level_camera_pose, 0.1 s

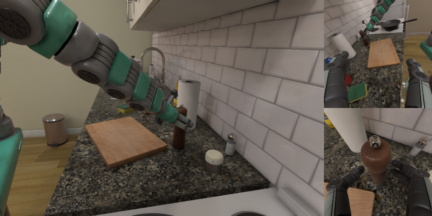R 78 280 618, 54 63 56, 72 0 -69, 62, tips 0 -40 145, 12 39 147, -12 39 147. L -327 138 910, 57 38 -73, -82 27 -50, 126, tips 0 75 145, 12 -74 147, -12 -74 147. Camera 380, 1 33 94, 100 -4 0
R519570404554563556572500431062t500500500i500500500m500500500 L418535477557538427418527450126t500500500i500500500m500500500

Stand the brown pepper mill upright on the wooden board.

R520570404554563556572500430060t500503500i500497500m500497500
